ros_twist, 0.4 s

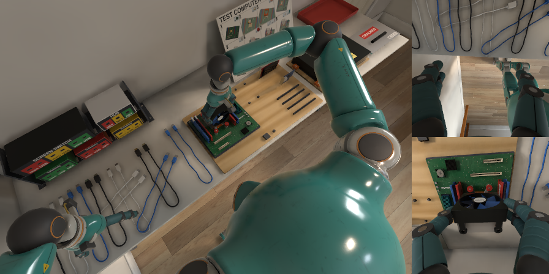R 459 -104 147, 3 -1 -100, 1 100 -1, 84, tips 0 -52 145, 12 49 146, -12 49 146. L 303 384 218, 0 0 -100, 0 -100 0, 126, tips 0 75 145, 12 -74 147, -12 -74 147. Base. Camera 133 149 795, 38 -21 -90, -58 -81 -5

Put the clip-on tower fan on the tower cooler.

right_twist: {linear: {x: 0.000, y: -0.001, z: -0.009}, angular: {x: 0.00, y: 0.00, z: 0.00}}
right_gripper: {position: 0.069}
right_thumb: {thumb_x: 0.000, thumb_y: 0.000, thumb_z: 0.000}
right_index: {index_x: 0.000, index_y: 0.000, index_z: 0.000}
right_middle: {middle_x: 0.000, middle_y: 0.000, middle_z: 0.000}
left_twist: {linear: {x: 0.000, y: 0.000, z: 0.000}, angular: {x: 0.00, y: 0.00, z: 0.00}}
left_gripper: {position: 0.126}
left_thumb: {thumb_x: 0.000, thumb_y: 0.000, thumb_z: 0.000}
left_index: {index_x: 0.000, index_y: 0.000, index_z: 0.000}
left_middle: {middle_x: 0.000, middle_y: 0.000, middle_z: 0.000}
cmd_vel: {linear: {x: 0.000, y: 0.000}, angular: {z: 0.000}}
